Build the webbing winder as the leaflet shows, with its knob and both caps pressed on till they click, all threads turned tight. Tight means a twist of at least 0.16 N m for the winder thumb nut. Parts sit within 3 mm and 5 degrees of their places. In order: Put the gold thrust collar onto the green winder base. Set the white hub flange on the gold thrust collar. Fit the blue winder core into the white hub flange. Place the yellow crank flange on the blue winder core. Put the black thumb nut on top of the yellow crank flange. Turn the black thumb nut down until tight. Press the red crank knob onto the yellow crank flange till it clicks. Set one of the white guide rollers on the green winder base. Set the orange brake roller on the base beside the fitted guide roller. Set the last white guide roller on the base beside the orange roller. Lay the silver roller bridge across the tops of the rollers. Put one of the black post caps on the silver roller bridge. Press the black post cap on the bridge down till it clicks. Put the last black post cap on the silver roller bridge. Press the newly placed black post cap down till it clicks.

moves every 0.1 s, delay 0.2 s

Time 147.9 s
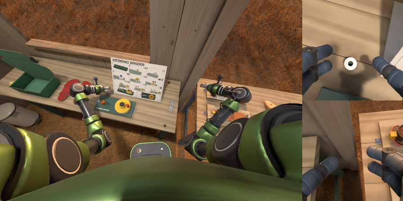C562 R605646357512571570598503480037t500472646i512526647m488527646e568652261 L407675374499576565600500501053t500535646i512466647m488466646e435649266 E496562

R522517440503512498500
R518515439503512498500
R514515442502511497500
R511515447502511497500
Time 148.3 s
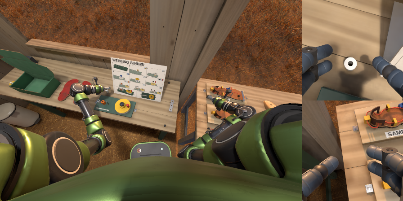C562 R615653338523567570595502467037t500472646i512526647m488527646e557653249 L407675375499576565600500501053t500535646i512466647m488466646e435649267 E496562

R508513455502509498500
R505510464501507498500
R502506478501505499500
R501503489
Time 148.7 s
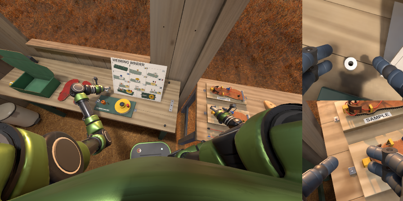C562 R619657320533564569590500456037t500472646i512526647m488527646e543651244 L407675375499576565600500501053t500535646i512466647m488466646e435649267 E496562

R501501497500501500500
R501500499
hold
L500500499t500495500i500505500m500504500
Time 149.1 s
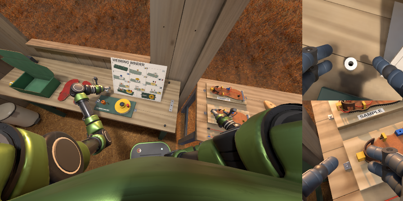C562 R619658316536564568589500454037t500472646i512526647m488527646e538650244 L407675375499576565600500501053t500535646i512466647m488466646e435649267 E496562

L500505499m500505500
L500510499t500494500i500505500
L500517499t500494500i500505500m500505500
L500521499t500494500i500506500m500505500
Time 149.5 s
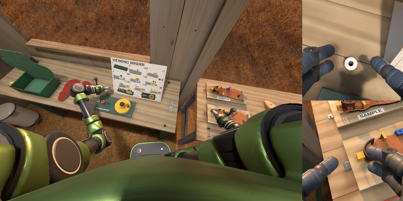C562 R619659316536564568589500454037t500472646i512526647m488527646e538650244 L407676375499576565600500501046t500532646i512469647m488469647e435649267 E496562

L500522499t500494500m500505500
L500521499t500494500i500506500m500505500
L501517499t500494500i500506500m500505500
L501513499t500494500i500506500m500505500
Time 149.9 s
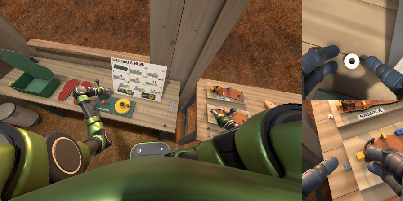C562 R619659316536564568589500454037t500472646i512526647m488527646e538650244 L407683375499576565600500501033t500525646i512475647m488474647e435649266 E496562

L501508499t500494500i500506500m500505500
L500503499t500494500i500506500m500505500
Lt500494500i500506500m500505500
Lt500497500i500501500m500505500
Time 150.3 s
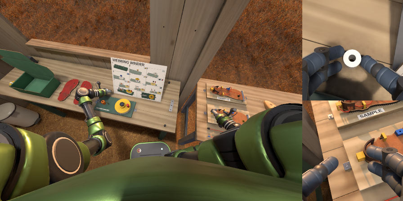C562 R619659316536564568589500454037t500472646i512526647m488527646e538650244 L407688375499576565600500501021t500518646i512482647m488480647e435649266 E496562

Lt500500499m500505500
L500498499t500497499i500503499m500501500
L500493499t500492497i500507498m500503499
L500485499t500488496i500510497m500505498
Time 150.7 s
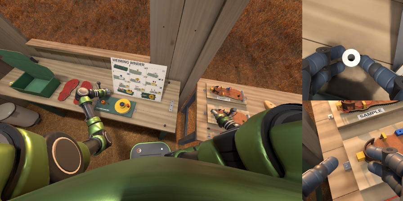C562 R619659316536564568589500454037t500472646i512526647m488527646e538650244 L407688375499576565600500501017t500517646i512482647m488483647e435649266 E496562

L501477499t500490496i500508497
L501473499t500491497i500509497
L501479499
Li500510497m500505498
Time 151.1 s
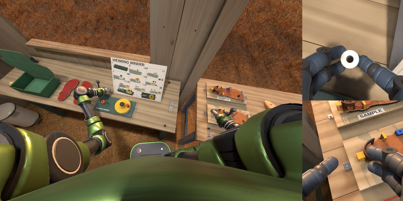C562 R619659316536564568589500454037t500472646i512526647m488527646e538650244 L407683375499576565600500501013t500514645i512483647m488484647e435649266 E496562

hold
hold
L501494497499498500500
L503490494499494500500
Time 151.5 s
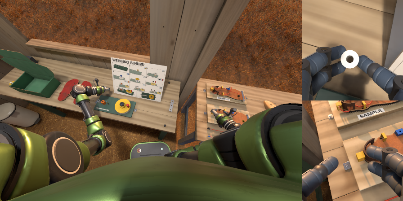C562 R619659316536564568589500454037t500472646i512526647m488527646e538650244 L407679375499576564600500501013t500514645i512483647m488484646e435649266 E496562

L505487489498490500500
L507488485498486500500
L508488482498483501500
L508489479498481501500
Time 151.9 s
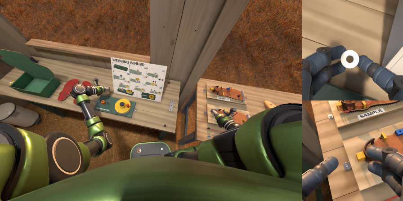C562 R619659316536564568589500454037t500472646i512526647m488527646e538650244 L408676372495578563600500508013t500514645i512483647m488484646e437650264 E496562

L509490478497480500500
L509491478497479500500
L509492478497479500500
L509492478498479500500
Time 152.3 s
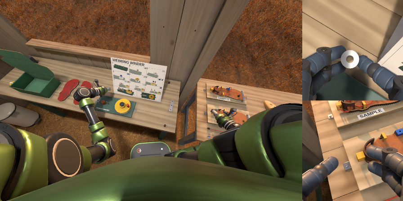C562 R619659316536564568589500454037t500472646i512526647m488527646e538650244 L410673366480580557595501530013t500514645i512483647m488484646e442652256 E496562

L509493478498479499500
L509494478498479499500
L509494479498479499500
L509495479498479499500
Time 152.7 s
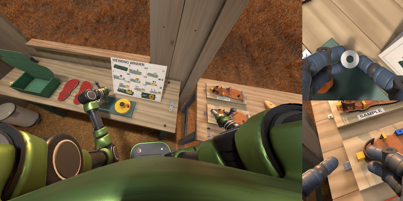C562 R619659316536564568589500454037t500472646i512526647m488527646e538650244 L413670358467581548585502553013t500514645i512483647m488484646e448653248 E496562

L509496479498479499500
L508497478497480499500
L507498480497481498500
L507500482498483498500
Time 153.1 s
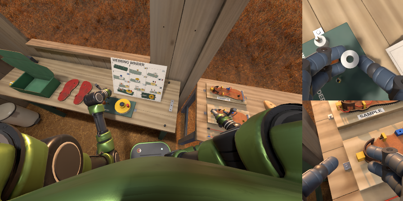C562 R619659316536564568589500454037t500472646i512526647m488527646e538650244 L416669351458583536568503573013t500514645i512483647m488484646e450653241 E496562

L506503485499485499500
L505505488499489499500
L502505492499493500500
hold
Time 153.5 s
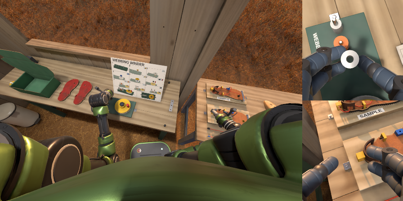C562 R619659316536564568589500454037t500472646i512526647m488527646e538650244 L418669345453585525553504585013t500514645i512483647m488484646e451653237 E496562

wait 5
L500500499
hold
hold
L500502499500500499500
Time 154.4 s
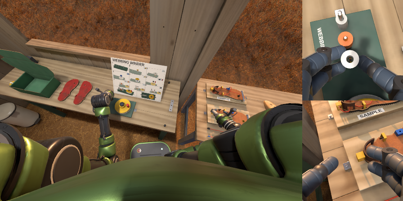C562 R619659316536564568589500454037t500472646i512526647m488527646e538650244 L418670343452585523549504587013t500514645i512483647m488484646e451653236 E496562

L499505499
L499508499
L500508499
L500509499
L500511499
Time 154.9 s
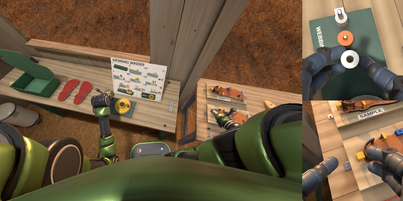C562 R619659316536564568589500454037t500472646i512526647m488527646e538650244 L418672343453585523549504587013t500514645i512483647m488484646e451653236 E496562

L500516499
L500520499
L500521499
L500520499
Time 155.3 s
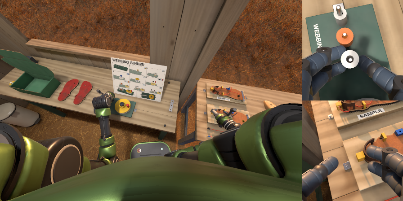C562 R619659316536564568589500454037t500472646i512526647m488527646e538650244 L418676343453585523549504587013t500514645i512483647m488484646e451653234 E496562

L500516499t500493497i500510496m500505498
L500512499
L500507499
hold
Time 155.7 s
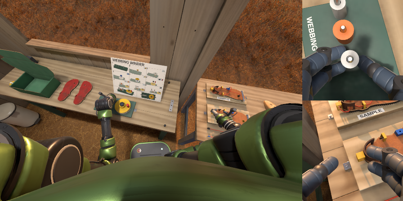C562 R619659316536564568589500454037t500472646i512526647m488527646e538650244 L418683343453585523549504587013t500514645i512483647m488484646e452653233 E496562

Lt500492497i500510496
Lt500491497i500511496m500505498
Lt500490496m500506498
Lt500492498i500509498m500504499
L500502499t500498499i500503499m500501500
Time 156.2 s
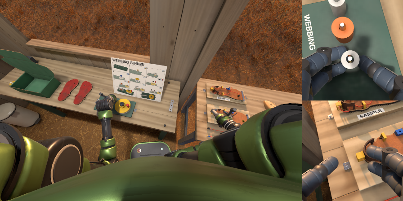C562 R619659316536564568589500454037t500472646i512526647m488527646e538650244 L418685344453585523549504587012t500514645i512484646m488485645e452653232 E496562

Lt500501500i500499500m500499500
Lt500502500i500498500m500498500
Lt500503500i500497500m500496500
L500499499t500504500i500496500m500495500
L500496499t500514500i500488500m500485501
L500488499t500515500i500488500m500481501
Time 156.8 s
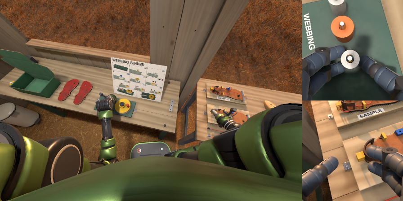C562 R619659316536564568589500454037t500472646i512526647m488527646e538650244 L418685343453585523549504587017t500516645i512481647m488483646e452653232 E496562

L500478499m500489501
L500467499m500496500
L501462499
L508462499501502501500
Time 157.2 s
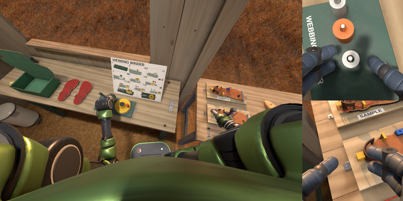C562 R619659316536564568589500454037t500472646i512526647m488527646e538650244 L418682343453585523549504587044t500530645i512470647m488468647e452653233 E496562

L518467499502506502500
L534474498503511504500
L548480497504515505500
L559485496504518505500
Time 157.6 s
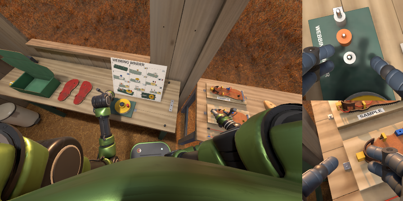C562 R619659316536564568589500454037t500472646i512526647m488527646e538650244 L421669343453585525551504586047t500532645i512468647m488468646e451653235 E496562

L564488497504520504500
L566492497504521502500
L567494497503521501500
L568496497502521500500
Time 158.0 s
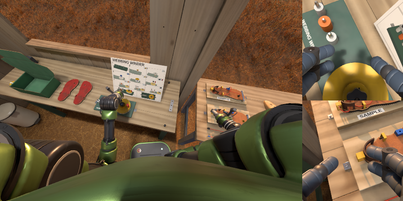C562 R619659316536564568589500454037t500472646i512526647m488527646e538650244 L439663343454580538567504574047t500532645i512468647m488468646e449652230 E496562

L568498497500521499500
L568499498499521498500
L568500498497521497500
L568501498496521497500
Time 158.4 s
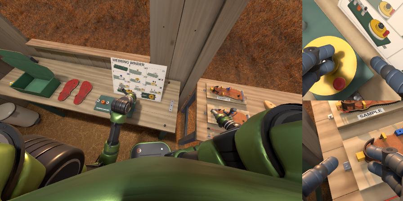C562 R619659316536564568589500454037t500472646i512526647m488527646e538650244 L462661343463578550583503556047t500532645i512468647m488468646e446652230 E496562

L568502498494522497500
L567503499493521496500
L567503499491521496500
L566505499490521497500
